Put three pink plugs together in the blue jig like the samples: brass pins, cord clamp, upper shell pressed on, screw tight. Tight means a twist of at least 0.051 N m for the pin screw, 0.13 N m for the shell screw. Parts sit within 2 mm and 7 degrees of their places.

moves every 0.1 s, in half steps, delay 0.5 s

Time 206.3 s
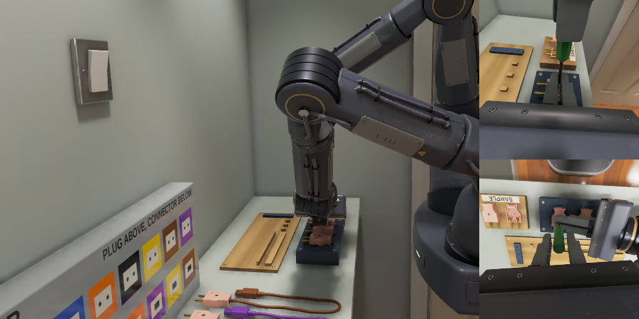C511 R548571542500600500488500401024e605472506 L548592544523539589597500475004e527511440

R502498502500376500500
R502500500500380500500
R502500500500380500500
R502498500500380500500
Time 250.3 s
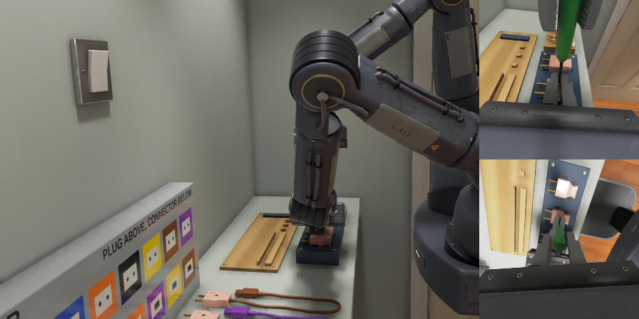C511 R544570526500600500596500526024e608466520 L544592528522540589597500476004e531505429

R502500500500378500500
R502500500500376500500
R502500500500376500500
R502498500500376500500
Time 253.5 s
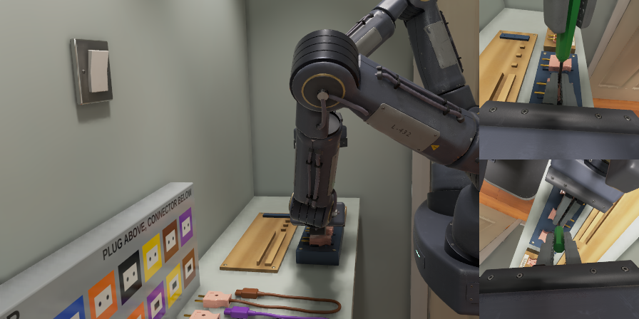C511 R544570526500600500400500490015e603466549 L544592528522540589597500476004e531505429

R502504502498620500500
R502504500500622500500e504498454
R502504500500620500500
R502504500500620500500
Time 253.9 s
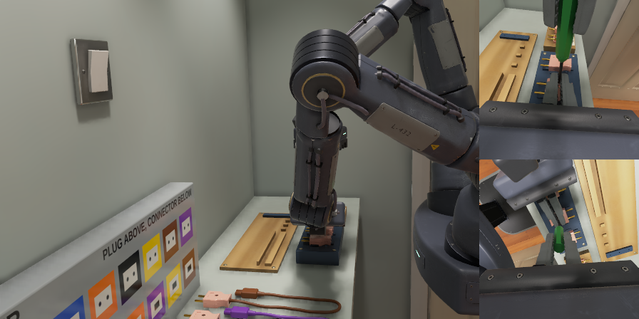C511 R544570526500600500428500569015e605465543 L544592528522540589597500476004e531505429

R504504499500618502500
R504504499500620502500
R502504500500622500500e503508440
R502504500500622500500
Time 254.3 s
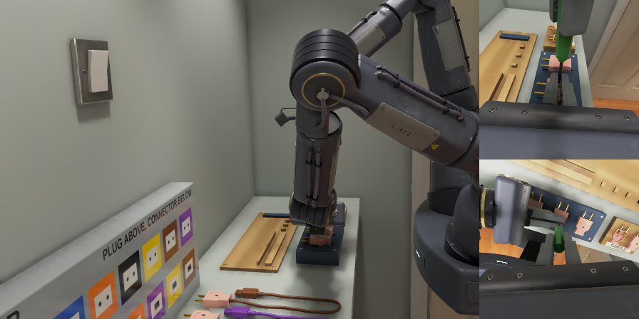C511 R544570526500600500505500600015e606465535 L544592528522540589597500476004e531505429

R502504500500618500500
R502504500500620500500
R502504500500622500500
R504504499500620502500
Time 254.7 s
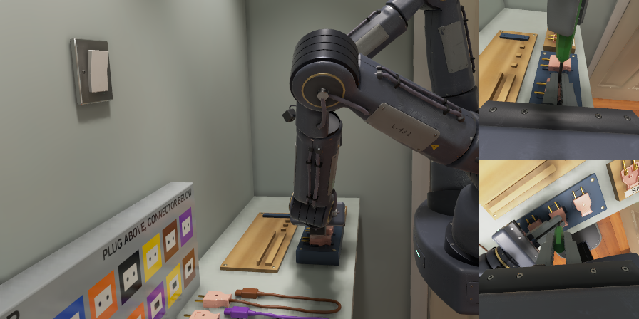C511 R544570526500600500579500561015e607465525 L544592528522540589597500476004e531505429

R504504499500620502500e500530428
R502504500500620500500
R502504500500622500500
R502504500500622500500
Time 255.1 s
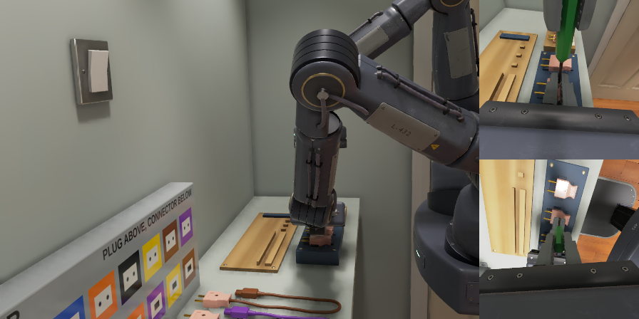C511 R544570526501600500598499481015e608469513 L544592528522540589597500476004e531505429

R502504500500612502500
R502504500500572502500
hold
hold
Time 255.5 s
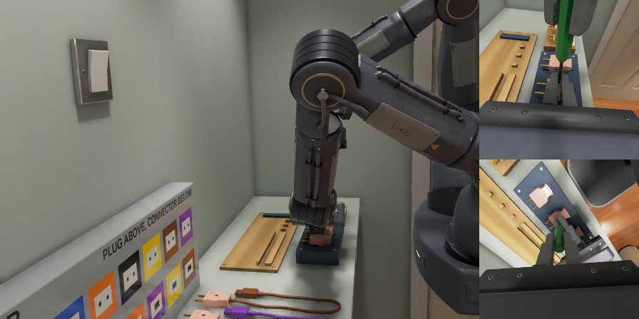C511 R544570526500600500550500413015e607475499 L544592528522540589597500476004e531505429

hold
R502504500500492500500 L502500500
R502504500500484500510
R502504502498488500509 L502502500
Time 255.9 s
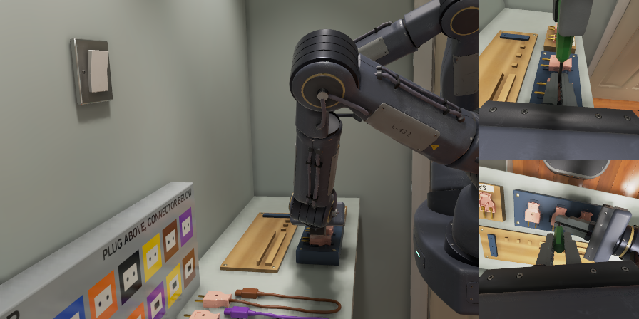C511 R544570526500600500499500400015e607480491 L544592528522540589597500476004e531505429

R502504502
hold
R502498500500492502500
R502496500500452502500
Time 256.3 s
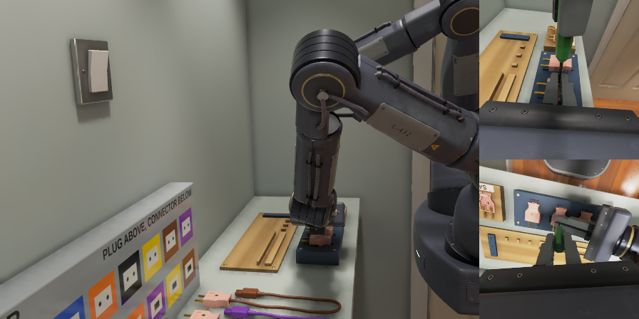C511 R544570526500600501505501400015e607480492 L544592528522540589597500476004e531505429

R502494502500410500500
R502494502500392500500e504466554
R502498502500388500500
R502498500500384500500
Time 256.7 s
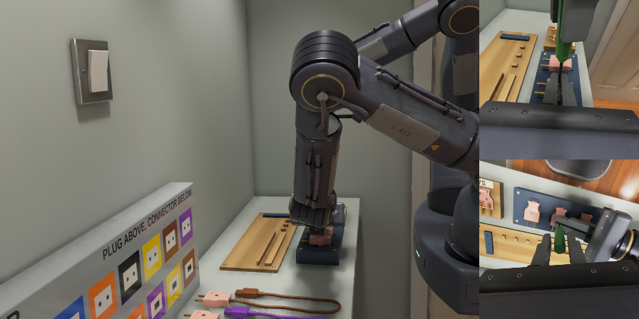C511 R544571526500600500509500400024e607479493 L544592528522540589597500476004e531505429

R502498502500384500500
R502498502500386500500
R502500502500384500500
R502500500500386500500
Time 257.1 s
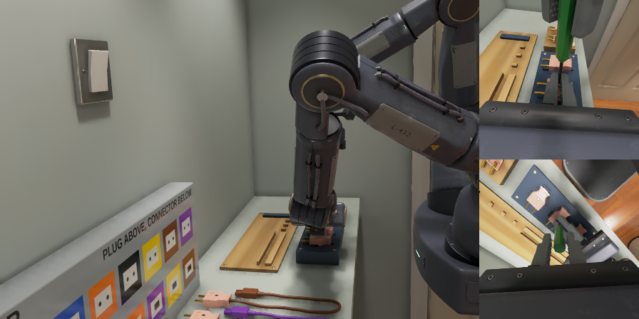C511 R544570526500600500573500431024e608472503 L544592528522540589597500476004e531505429

R502498500500384500500e495490552
R502498500500386500500
R502500502500388500500
R502500502500386500500
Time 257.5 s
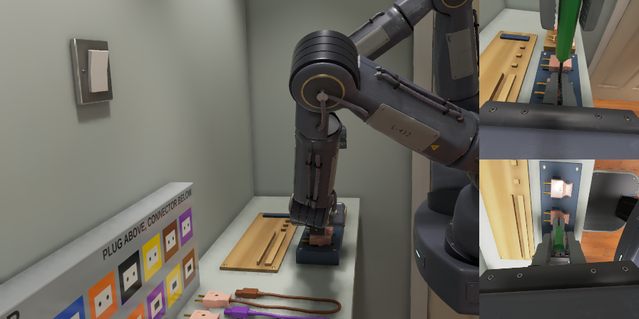C511 R544570526500600500600500508024e608467517 L544592528522540589597500476004e531505429

R502498500500384500500
R502498500500388500500
R502498500500388500500e493500532
R502500502500388500500
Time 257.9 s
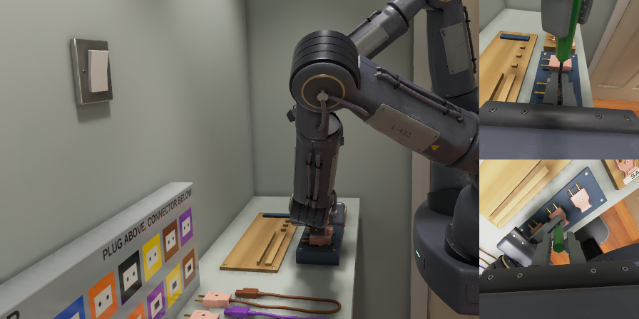C511 R544570526500600500560500580024e607465528 L544592528522540589597500476004e531505429

R502500500500386500500
R502498500500386500500
R502498500500386500500
R502500502500388500500
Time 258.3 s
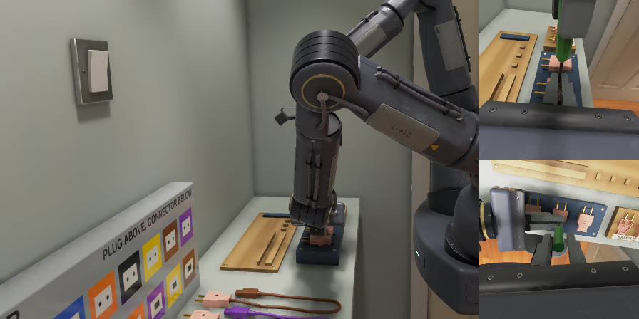C511 R544570526500600500480500598024e606465538 L544592528522540589597500476004e531505429

R502500502500386500500e493504522
R502498500500384500500
R502498500500384500500
R502500500500386500500
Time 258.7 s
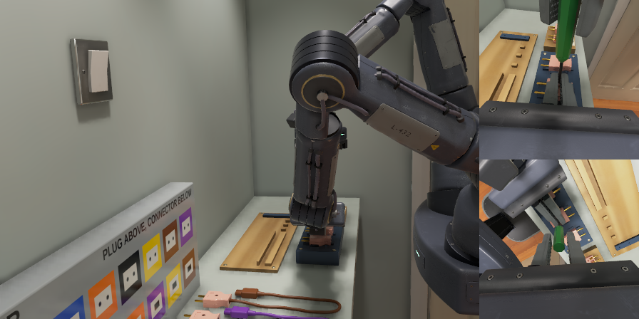C511 R544570526500600500414500551024e605465545 L544592528522540589597500476004e531505429

R502500500500386500500
R502498500500386500500
R502498500500386500500e496506517
R502500502500386500500
